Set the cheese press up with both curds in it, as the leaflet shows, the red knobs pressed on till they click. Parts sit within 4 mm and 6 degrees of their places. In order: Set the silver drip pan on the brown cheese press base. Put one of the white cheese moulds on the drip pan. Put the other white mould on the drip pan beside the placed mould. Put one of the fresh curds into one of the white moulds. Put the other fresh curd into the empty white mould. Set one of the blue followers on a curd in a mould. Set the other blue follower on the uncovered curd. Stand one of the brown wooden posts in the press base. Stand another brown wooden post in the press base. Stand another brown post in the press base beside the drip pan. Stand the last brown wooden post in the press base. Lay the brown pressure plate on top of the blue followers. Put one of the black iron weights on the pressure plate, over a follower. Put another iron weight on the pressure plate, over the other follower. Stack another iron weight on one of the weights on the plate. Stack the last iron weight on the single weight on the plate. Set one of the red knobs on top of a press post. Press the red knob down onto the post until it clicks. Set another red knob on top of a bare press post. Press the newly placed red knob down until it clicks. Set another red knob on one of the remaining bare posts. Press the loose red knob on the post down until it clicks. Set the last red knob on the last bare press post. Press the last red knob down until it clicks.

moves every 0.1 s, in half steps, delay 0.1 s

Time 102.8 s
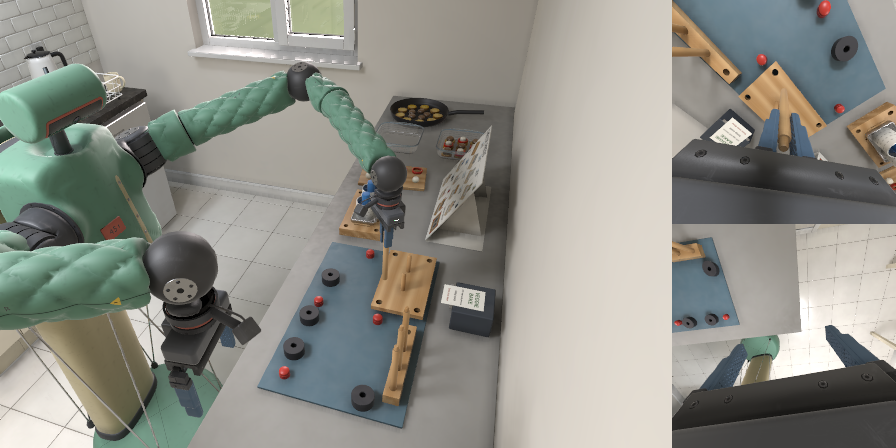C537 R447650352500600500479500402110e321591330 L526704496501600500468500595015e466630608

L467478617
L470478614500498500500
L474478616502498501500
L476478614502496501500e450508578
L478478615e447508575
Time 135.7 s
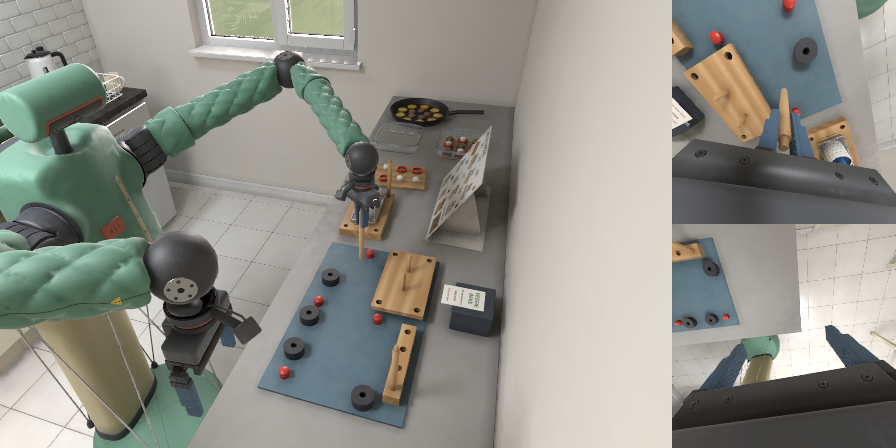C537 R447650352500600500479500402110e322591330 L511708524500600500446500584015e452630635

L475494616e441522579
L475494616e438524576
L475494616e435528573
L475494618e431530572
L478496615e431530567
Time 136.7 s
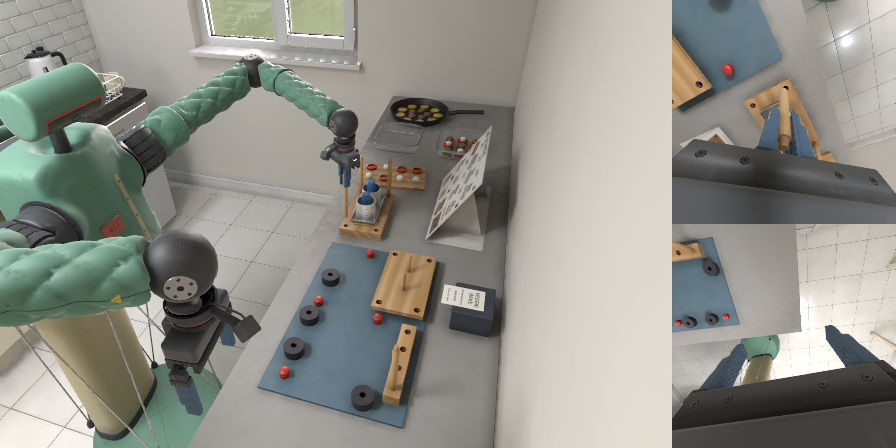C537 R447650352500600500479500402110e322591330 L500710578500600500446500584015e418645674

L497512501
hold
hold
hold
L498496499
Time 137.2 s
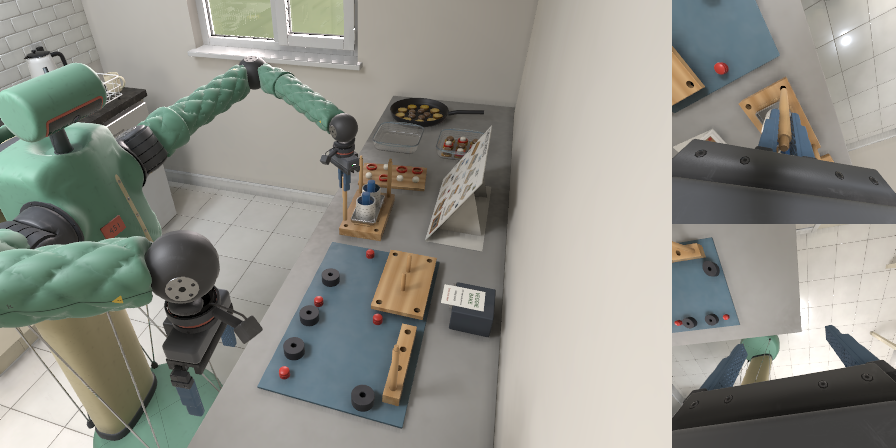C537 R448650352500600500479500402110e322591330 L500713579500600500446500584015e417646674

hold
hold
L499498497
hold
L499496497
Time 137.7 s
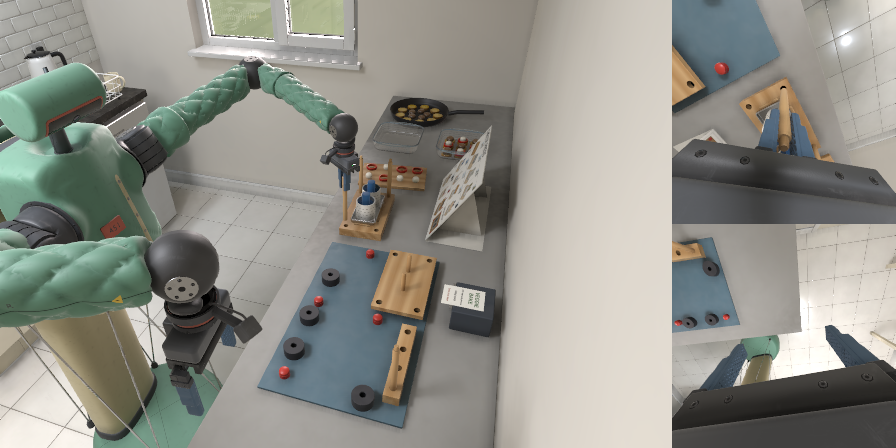C537 R448650352500600500479500402110e322591330 L500713578500600500446500584015e417646674

hold
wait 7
L496498501
hold
hold
L497496501
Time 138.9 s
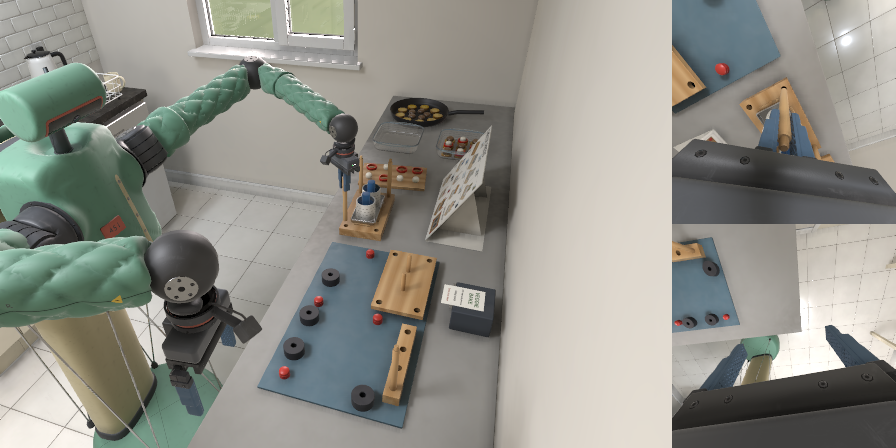C537 R448650352500600500479500402110e322591330 L500713578500600500446500584015e418646674

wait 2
L498502499
L499506502
L499516502
L499524502
L499530502e513502492
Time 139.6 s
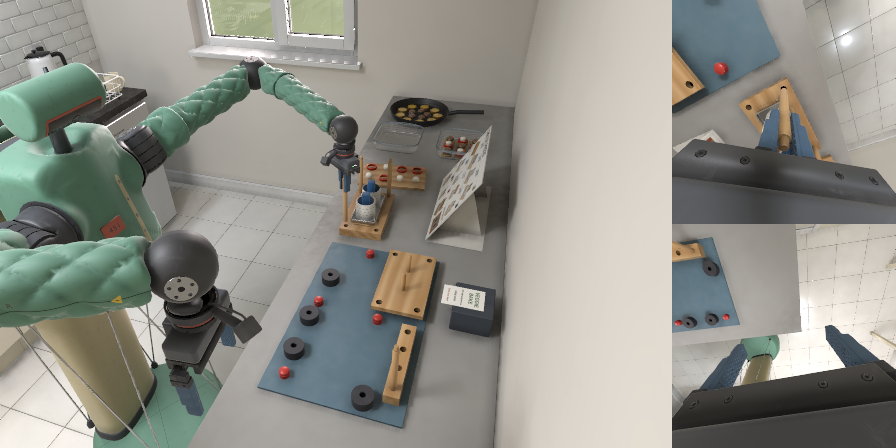C537 R448650352500600500479500402110e322591330 L500715578500600500446500584015e418646674

L499530502e514498490
L498530499
L498532499
L498522499
L497510501
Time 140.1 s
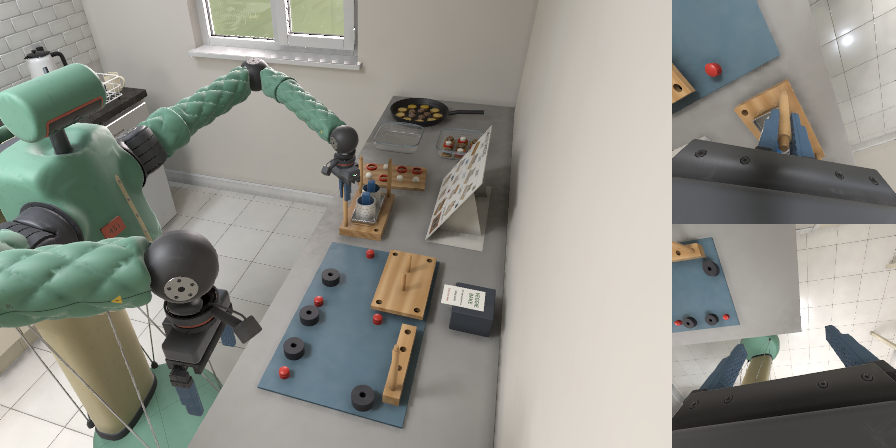C537 R447650352500600500479500402110e322591330 L500724579500600500446500584015e419648673

L497502501
hold
hold
hold
L498498499500500500517
hold
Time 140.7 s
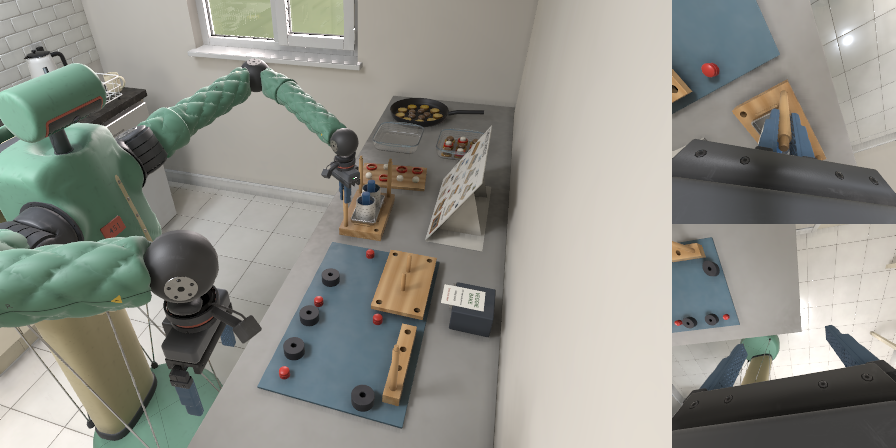C537 R447650352500600500479500402110e322591330 L500726579500600500446500584015e419648673

hold
hold
hold
hold
hold
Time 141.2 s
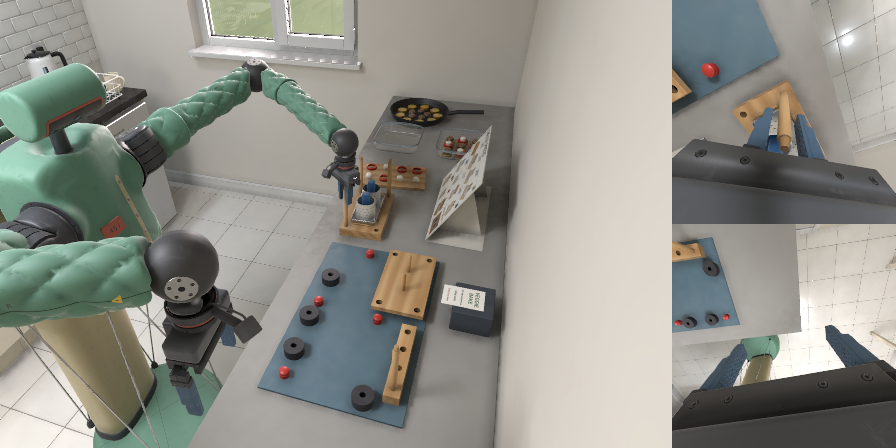C537 R448650352500600500479500402110e322591330 L500726579500600500446500584032e419648673

hold
hold
L497494501
L497488501
L498474499
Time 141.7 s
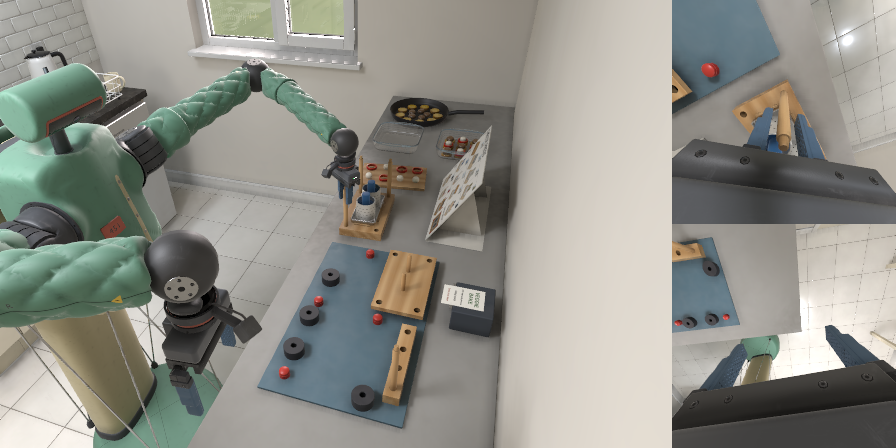C537 R448650352500600500479500402110e322591330 L500725579500600500446500584032e419648673

L498460499
L498442499
L496432499e504476493
L499434489
L501442473
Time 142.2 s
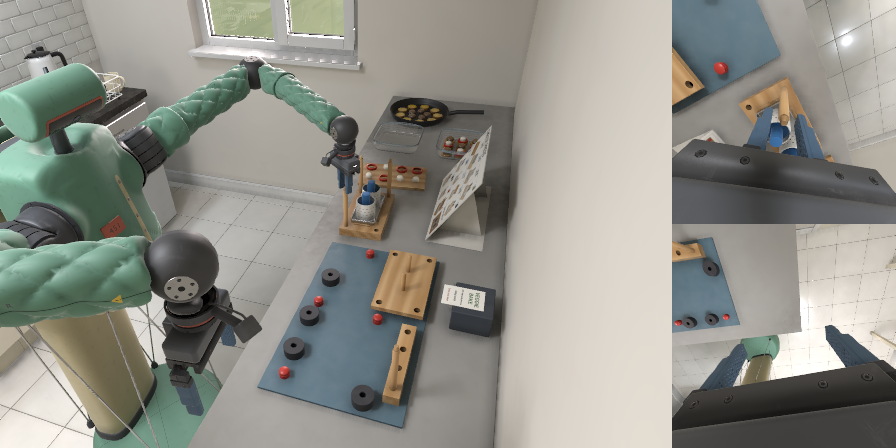C537 R448650352500600500479500402110e322591330 L500713578500600500446500584032e418646674

L506458445
L511470417
L515486400e579462429
L514492389e581460422
L514492384
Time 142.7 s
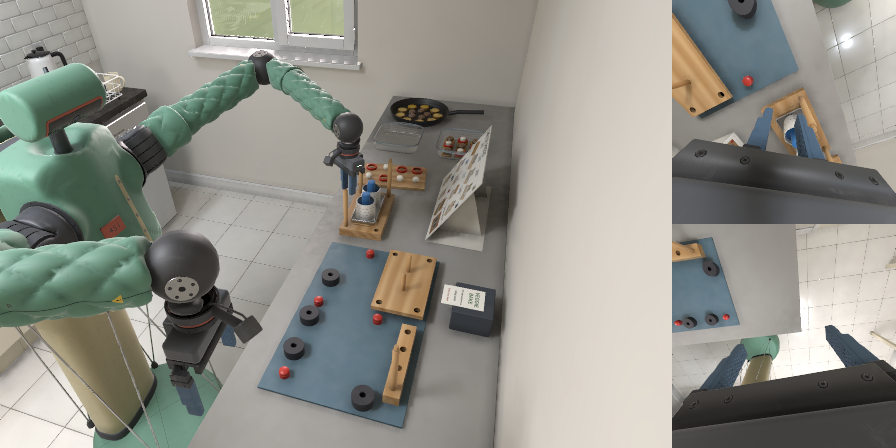C537 R448650352500600500479500402110e322591330 L503706560500600500446500584032e428638664

L513492386
L514492384e581476403
L516494385e576474401
L515494387e570478399
L515494387498500499503e567486396
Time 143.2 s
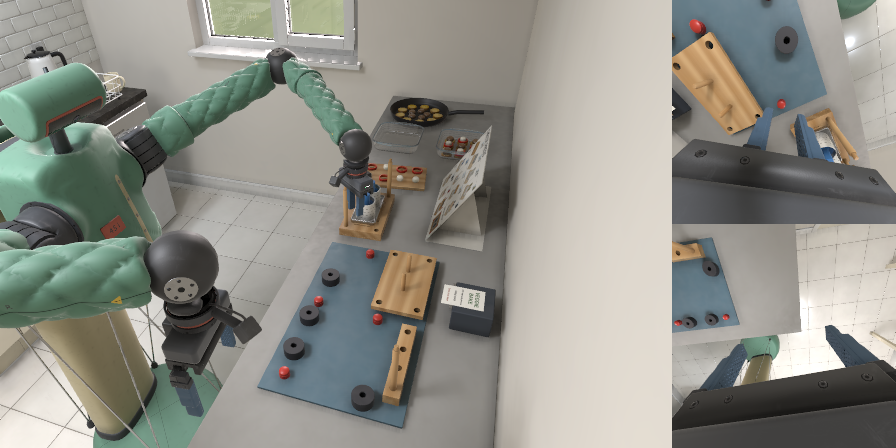C537 R448650352500600500479500402110e322591330 L508705530500600500446500584032e447630643

L515492387e563490395
L515494387e560492391
L514496389e556496390
L515494387e552496384
L517492387
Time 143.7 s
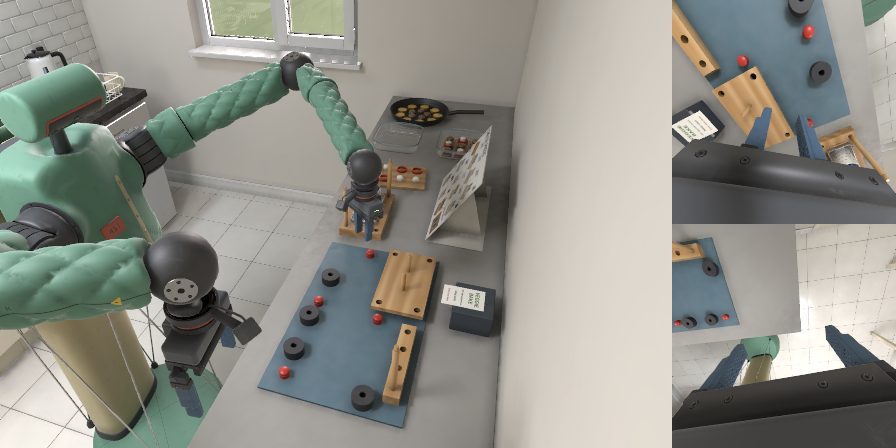C537 R447650352500600500479500402110e322591330 L512704500500600500446500584035e461626617

L516494389
L515494387
L516492385e533506376
L516494389
L514494389501500498500
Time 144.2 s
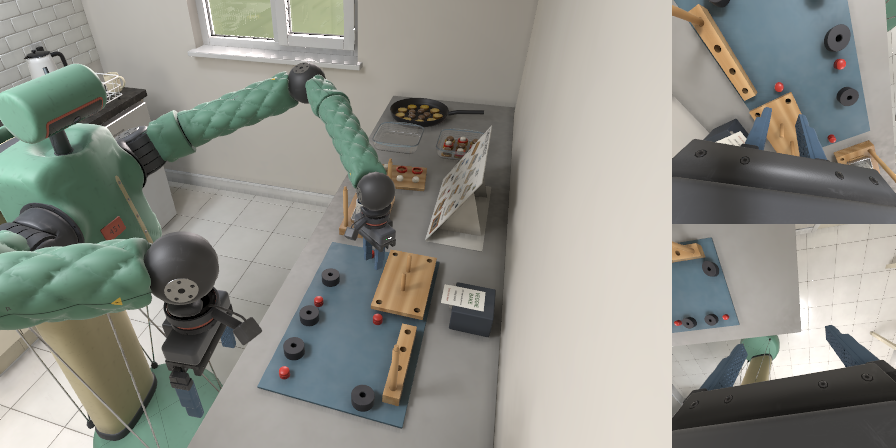C537 R448650352500600500479500402110e322591330 L517703470500600500446500584035e470625590

L514494389
L515492387e514518370
L515492387e508520370
L515494387e502524368
L516494391e498530368
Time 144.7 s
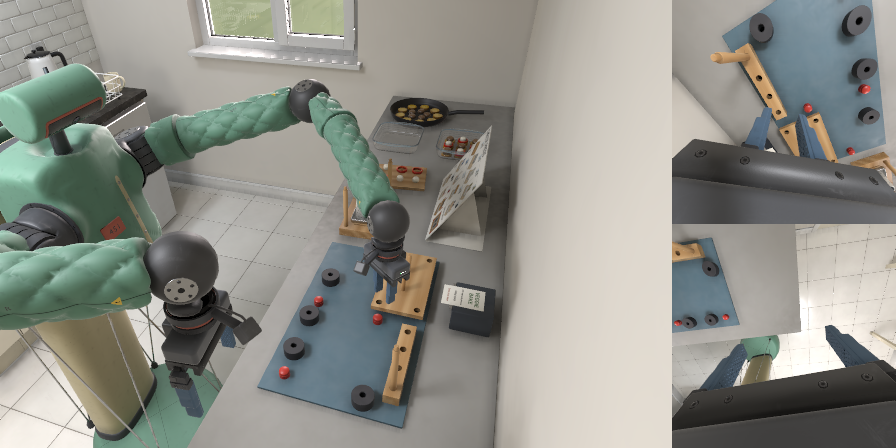C537 R447650352500600500479500402110e322590330 L521702440500600501446499584035e474627560

L515496393e492534367
L513504405e489540376
L510514419e487544388
L508520452
L503526478
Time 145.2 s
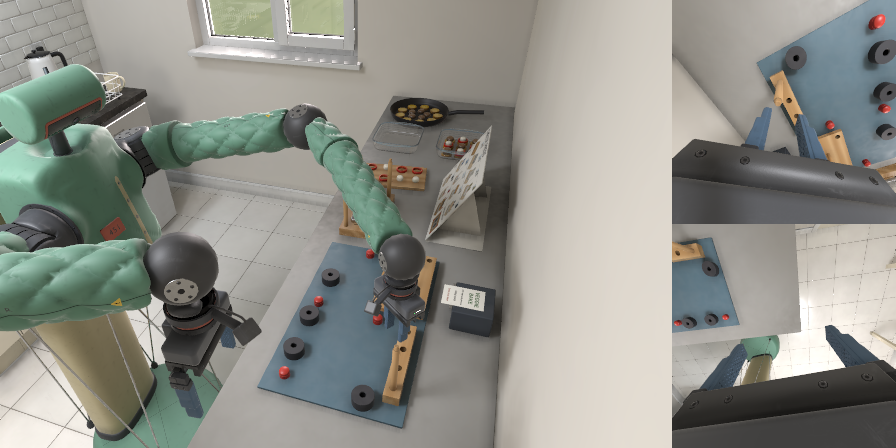C537 R447650352500600500479500402110e322590330 L525704414500600501446499584035e472632532

L501520498
L497510501
hold
L497498501
hold
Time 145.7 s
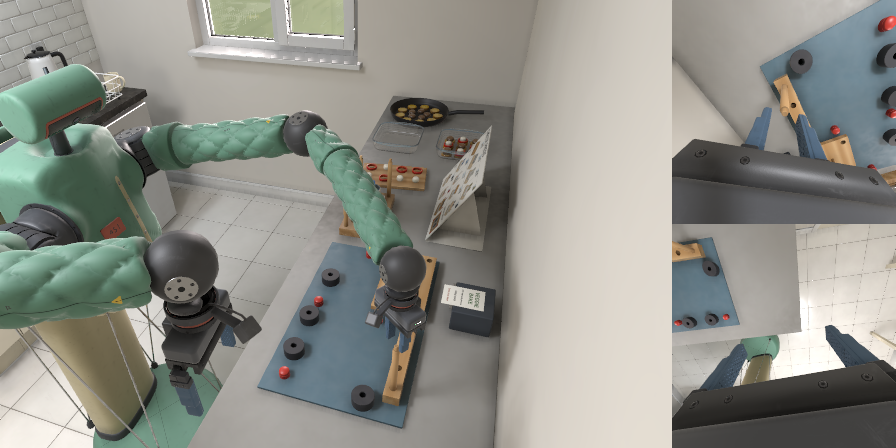C537 R447650352500600500479500402110e321590330 L525708412500600500446500584035e472635528

hold
hold
hold
L498496506
L497496508
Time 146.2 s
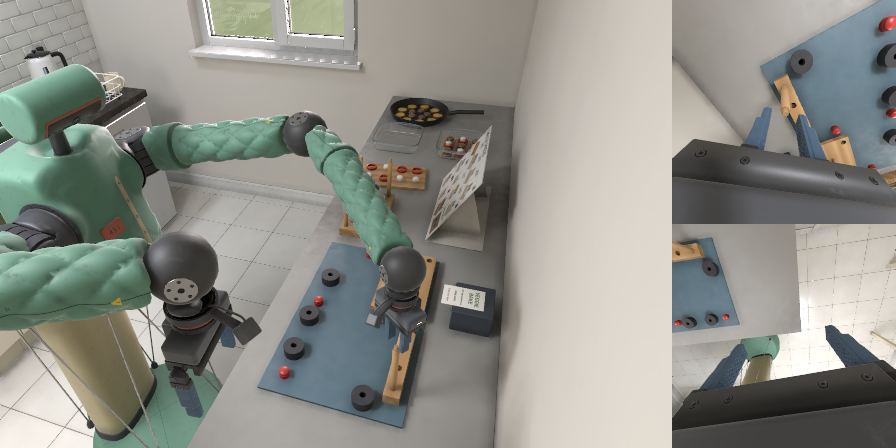C537 R447650352500600500479500402110e322590330 L525708412500600500446500584035e472635528

L497496508
hold
hold
L497502501
L497510501
L497534501
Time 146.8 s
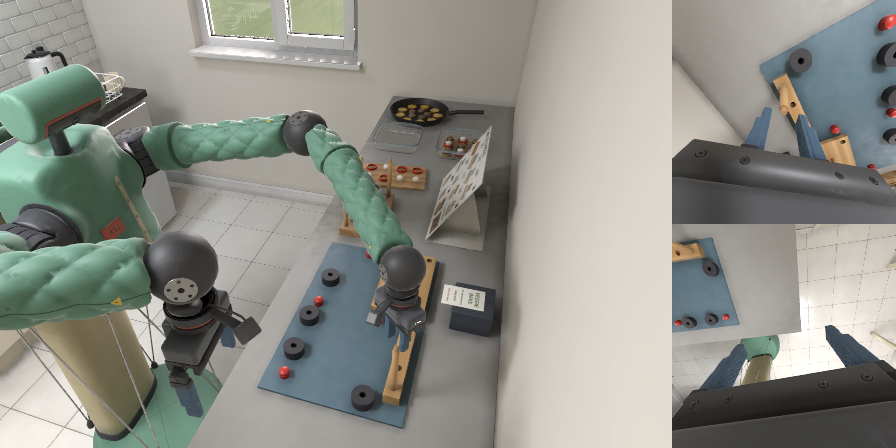C537 R447650352500600500479500402110e322590330 L525708413500600500446500584035e472635528

L497554501
L497568503
L499564504
L499546504
L497522501
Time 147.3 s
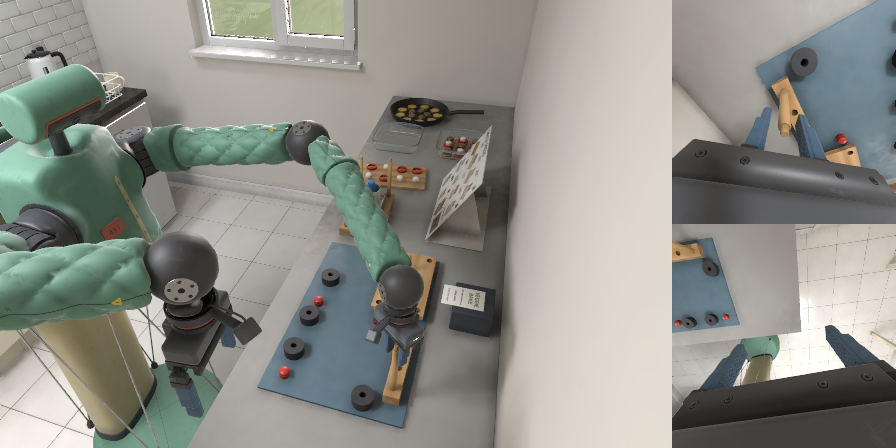C537 R448650352500600500479500402110e322590330 L525722413500600500446500584035e473643528

L497502501
L497498503
hold
L499496504500500500475
hold
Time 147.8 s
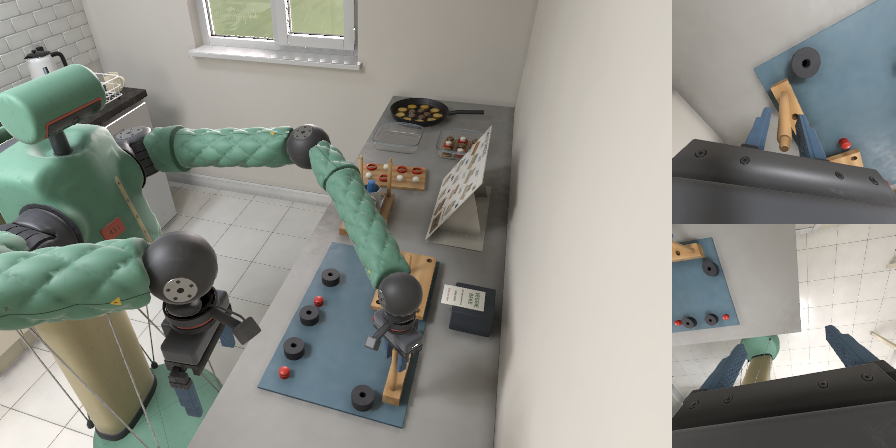C537 R447650352500600500479500402110e321590330 L525725413500600500446500584035e474645527

hold
hold
hold
hold
L499496504498500499493
hold
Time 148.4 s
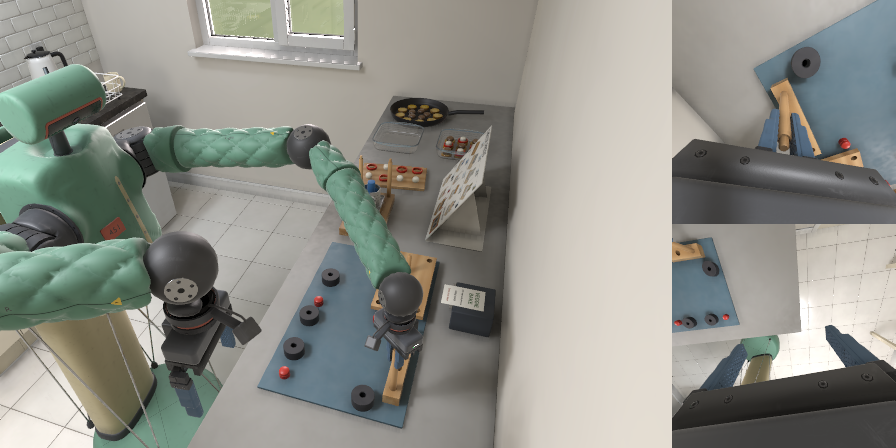C537 R447650352500600500479500402110e322590330 L525725413500600500446500584015e474645527

hold
hold
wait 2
L497498501
hold
L496496501
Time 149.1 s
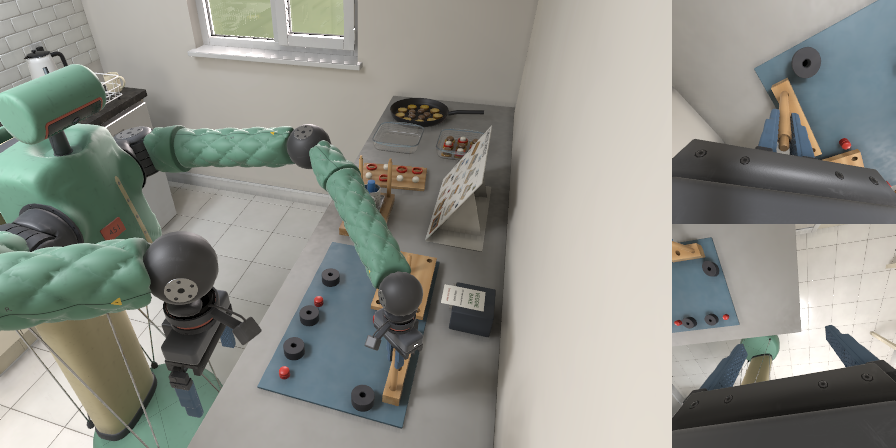C537 R447650352500600500479500402110e321590330 L525725413500600500446500584015e474645528

L497496501
hold
hold
L497494501
L497488501
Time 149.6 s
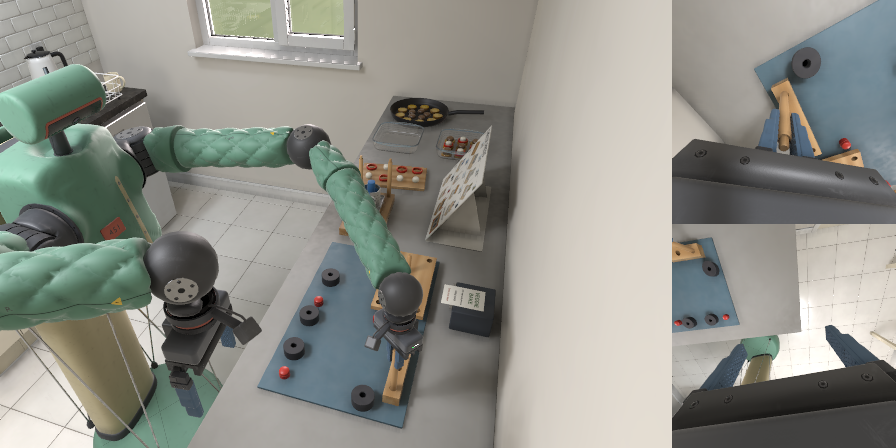C537 R447650352500600500479500402110e322590330 L525725413500600500446500584015e474645527

L497472501
L497456503
L497444509e496486488
L497442520e497480497
L499452548
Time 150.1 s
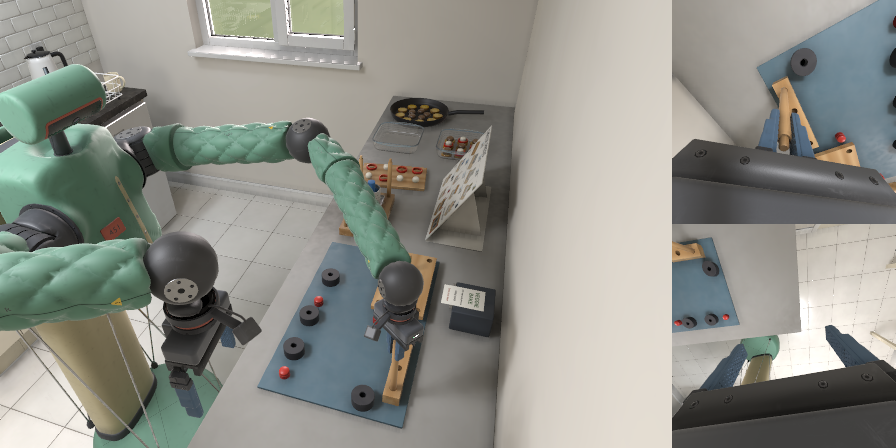C537 R447650352500600500479500402110e321590330 L525716413501600500446500584015e473641528

L499466578
L501480604
L501488616
L499494620
L499494622e503492590
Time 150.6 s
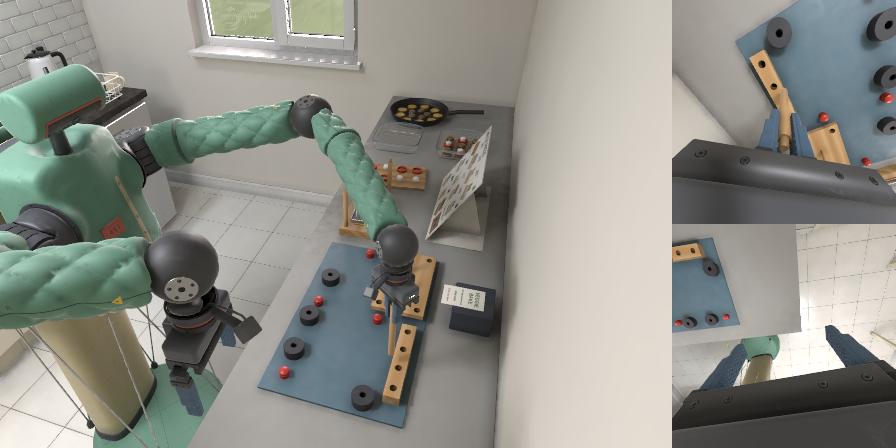C537 R448650352500600500479500402110e322590330 L525711436501600499446501584015e475633549

L498494620
L499492622
L498494626
L499494622
L500494625e485502588
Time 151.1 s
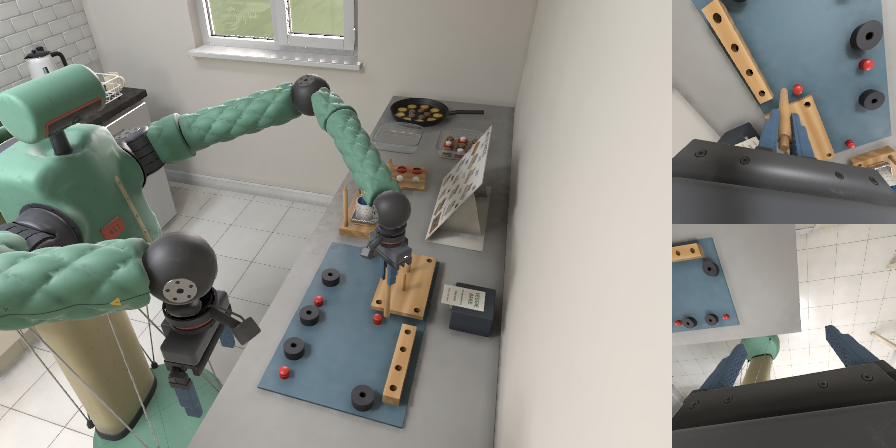C537 R447650352500600500479500402110e321591330 L525710467501600499446501584015e474630579

L501494623e481500587
L499492620
L497494621
L499494622
L499492622e469508580
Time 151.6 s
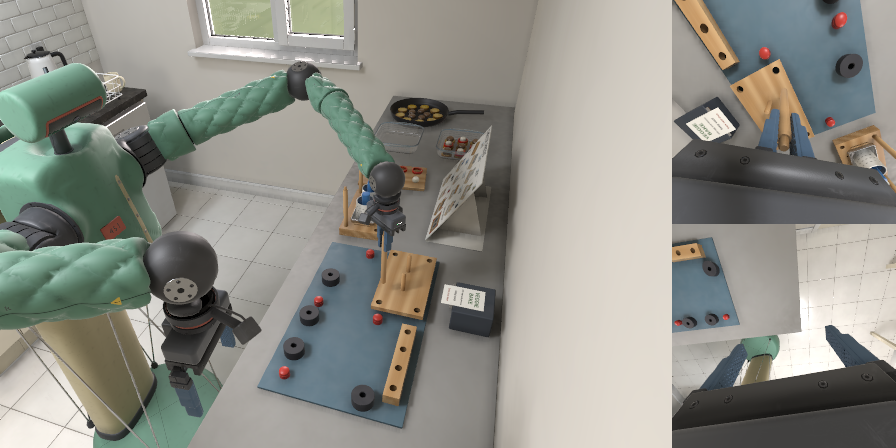C537 R447650352500600500479500402110e321591330 L526709498501600500446501584015e467630606

L499494620e466506575
L498492624e463510578
L499494622e462516576
L501494623e461518571
L499496622e457520572
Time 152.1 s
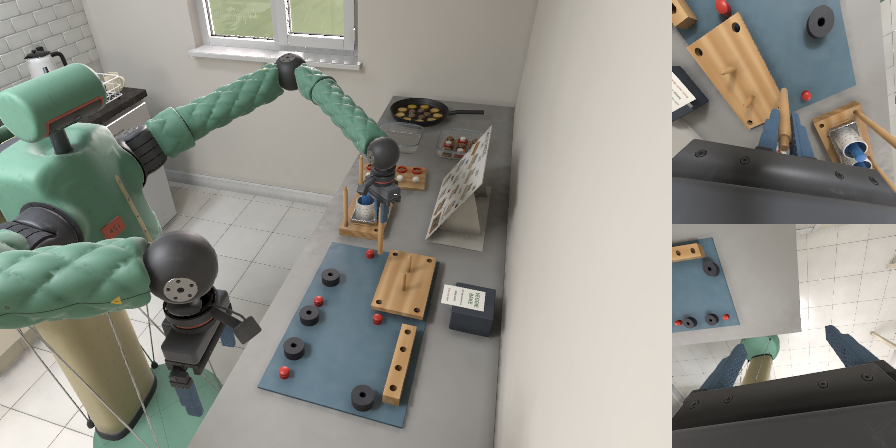C537 R447650352500600500479500402110e321591330 L526708529501600499446501584015e456631631

L499494622e456518567
L499494622e455520563
L499496620e457520557
L500504608
L500512593
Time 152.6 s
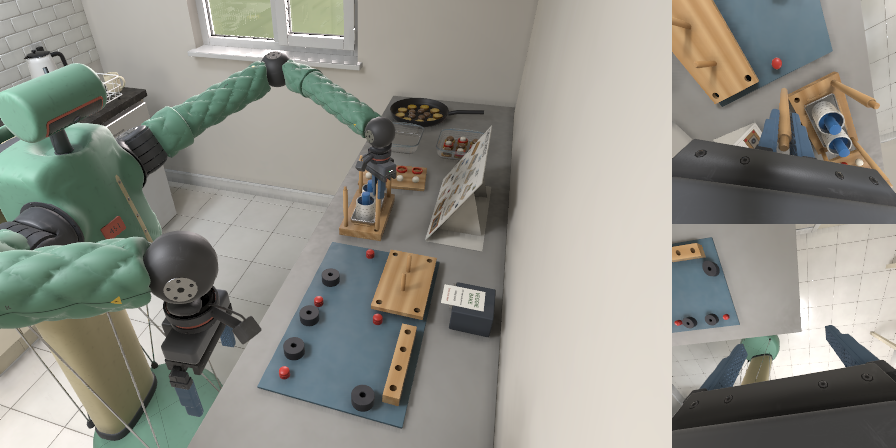C537 R447650352500600500479500402110e322591330 L526707560500600499446501584015e442635651

L498524561
L498528531
L499522508
L497510501
L496500499
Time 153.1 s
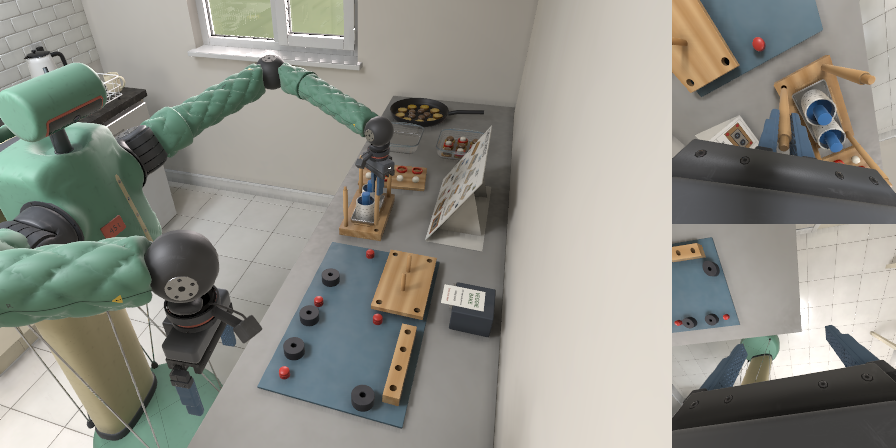C537 R448650352500600500479500402110e322591330 L527714571500600500446500584015e436640658

hold
L497496501
hold
hold
hold
L499498497
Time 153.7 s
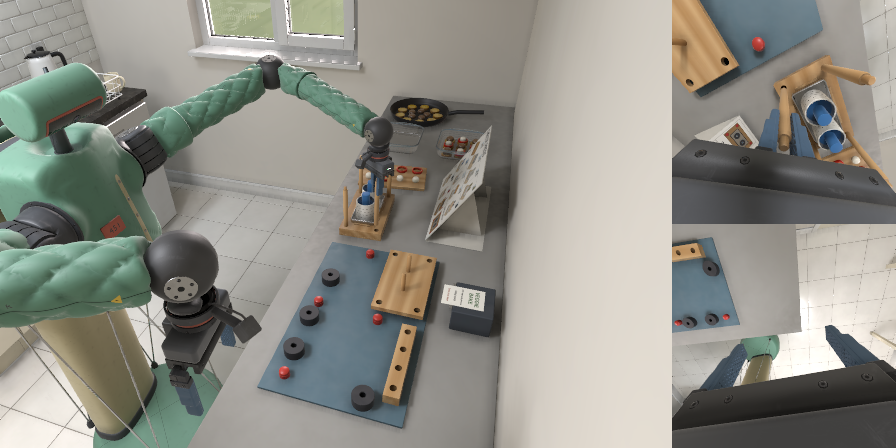C537 R447650352500600500479500402110e322591330 L526714571500600500446500584015e436641659

hold
hold
hold
hold
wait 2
L498502499
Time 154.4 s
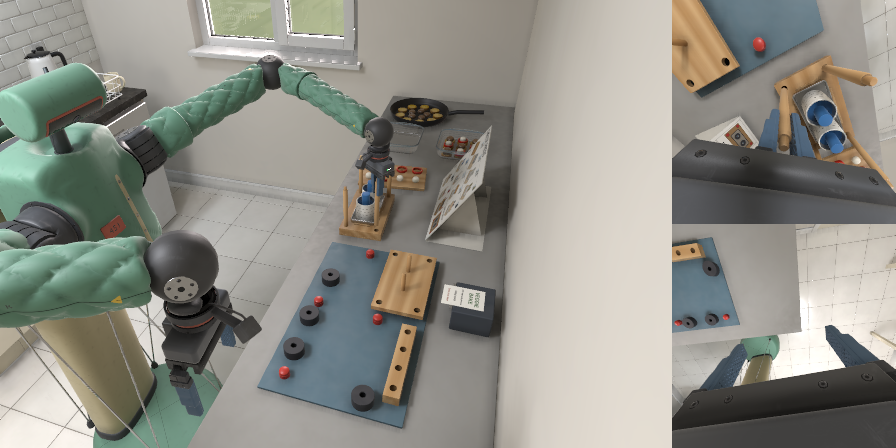C537 R447650352500600500479500402110e322591330 L527714570500600500446500584015e436641658

L498506499
L499516502
L499524504e515504486
L497530503501500498500
L497530501
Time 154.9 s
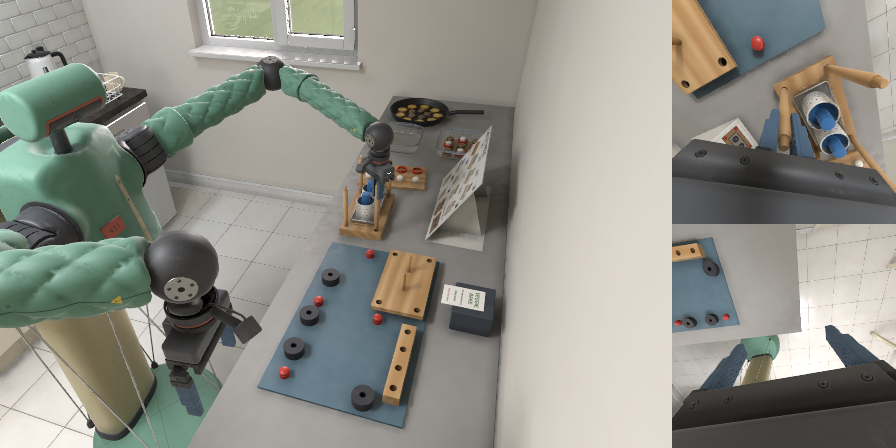C537 R448650352500600500479500402110e322591330 L527718571500600500446500584015e436641658

L497532501
L498530499
L498520499
L497510501
L497502501
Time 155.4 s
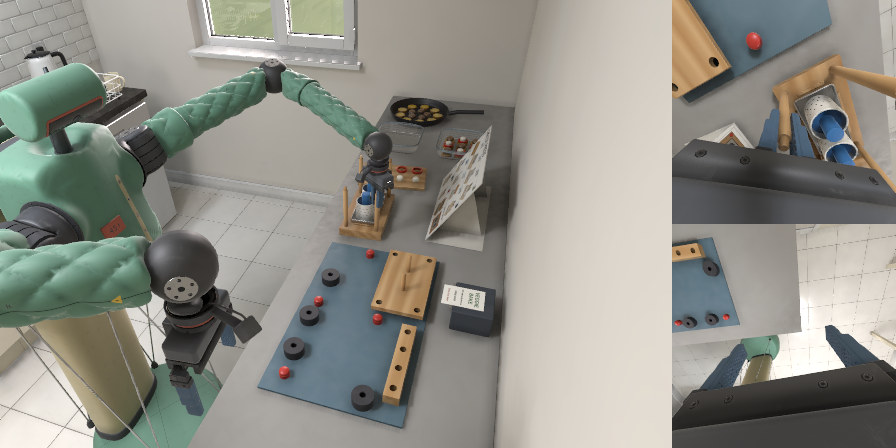C537 R448650352500600500479500402110e322591330 L527726571501600500446500584015e437644658

hold
hold
L500500500500500500517
hold
L497500501
L497500501
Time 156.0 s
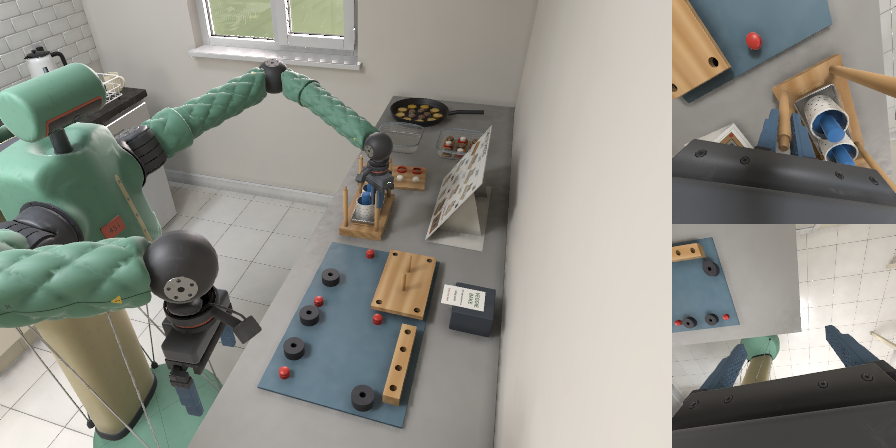C537 R447650352500600500479500402110e322591330 L527726570501600500446500584027e438644657

hold
hold
hold
hold
hold
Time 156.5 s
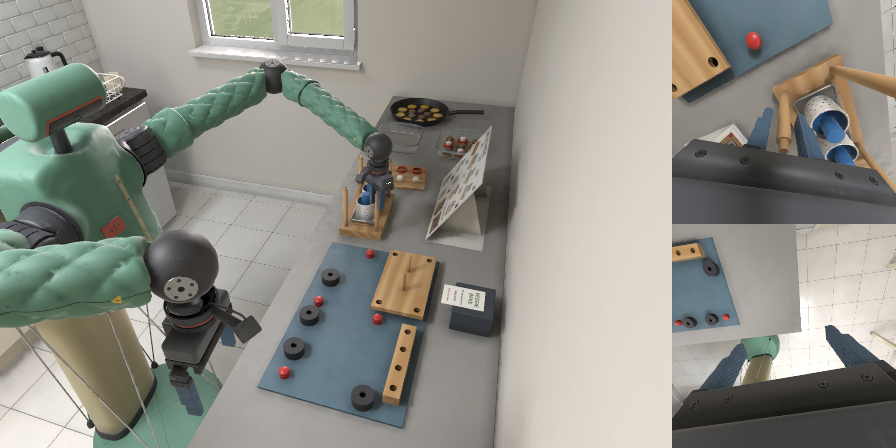C537 R447650352500600500479500402110e322591330 L527726571501600500446500584032e437644658

hold
hold
L497494501
L497488501
L497474501
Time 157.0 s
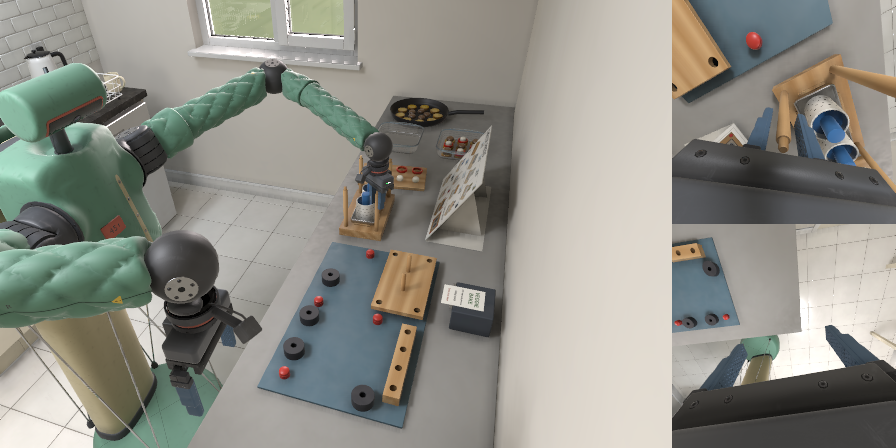C537 R448650352500600500479500402110e322591330 L527726571501600500446500584032e437644658

L498458499
L498442499e506478489
L498432499500498500506
L499430491500496500500
L503442478500492500512
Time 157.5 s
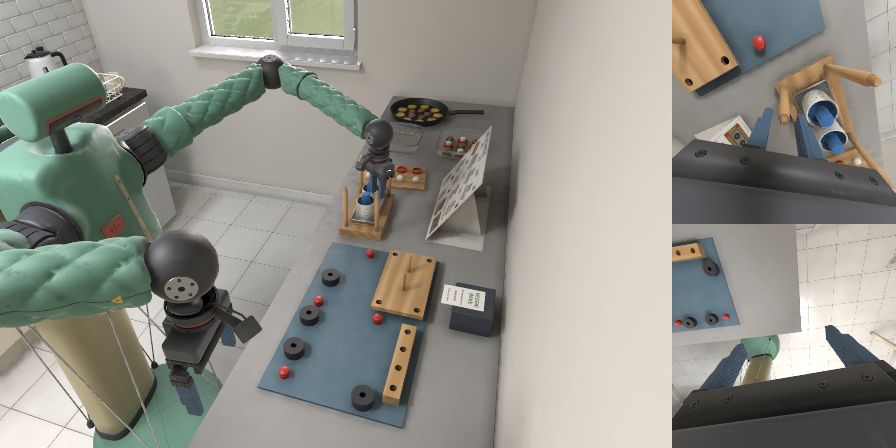C537 R447650352500600500479500402110e322591330 L527713570501600500445501584034e436640658

L508462463500482500500
L512482451500470500504
L510496451500464500500e542484451
L509500455500460500504e536484455
L506502462500460500500
